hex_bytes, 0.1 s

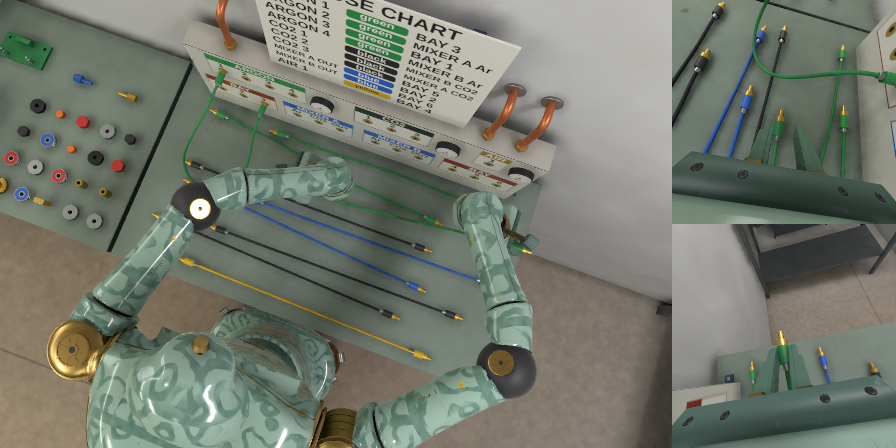R 396 1094 124, 61 76 -22, -34 -1 -94, 15. L -127 1195 307, -60 77 22, 34 0 94, 28. Base. Camera 2072, 0 99 16, 100 0 0

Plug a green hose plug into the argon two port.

800800800800800800FFF7E47F484A81780E7EEBFD800800800
